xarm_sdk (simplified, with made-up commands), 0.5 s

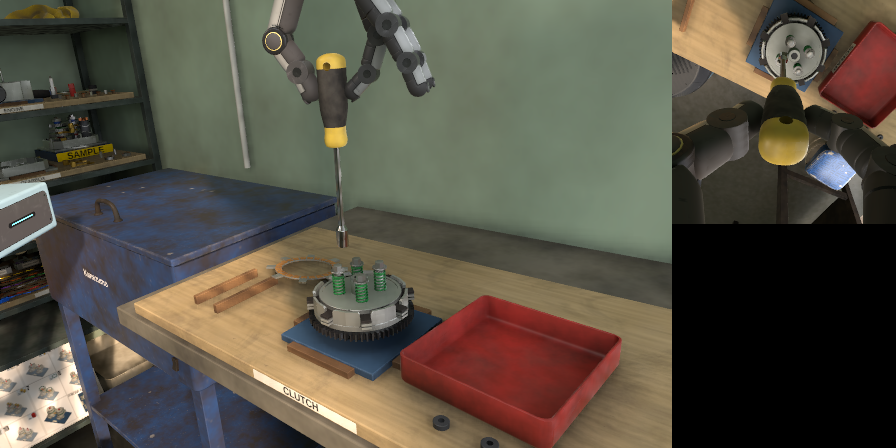R 684 12 335, 0 0 -100, 98 -22 0, 26, tips 0 -26 176, 30 100 175, 0 23 178, -30 100 175. Camera 723 -590 371, -7 94 -32, 100 5 -7
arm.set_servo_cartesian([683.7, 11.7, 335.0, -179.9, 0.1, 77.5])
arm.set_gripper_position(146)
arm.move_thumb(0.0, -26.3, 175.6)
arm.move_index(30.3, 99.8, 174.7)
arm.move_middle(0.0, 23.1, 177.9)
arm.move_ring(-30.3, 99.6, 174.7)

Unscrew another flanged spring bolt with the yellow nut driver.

arm.set_servo_cartesian([687.2, 15.7, 332.1, -180.3, 0.0, 31.1])
arm.set_gripper_position(64)
arm.move_thumb(0.0, -12.5, 171.2)
arm.move_index(30.3, 99.5, 174.9)
arm.move_middle(0.0, 1.2, 169.4)
arm.move_ring(-30.3, 99.4, 174.9)
